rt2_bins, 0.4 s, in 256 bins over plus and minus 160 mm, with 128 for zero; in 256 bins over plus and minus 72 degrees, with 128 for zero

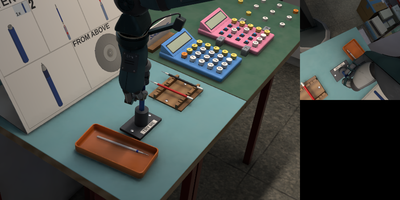R 551 109 117, 18 -57 -80, -24 76 -60, 12, tips 15 32 124, 22 58 125, 4 61 125. Camera 70 752 735, 45 -63 -63, -79 -61 5

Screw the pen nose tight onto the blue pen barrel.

0 130 128 128 128 128 43 255 128 128 128 128 128 128 128 128 128
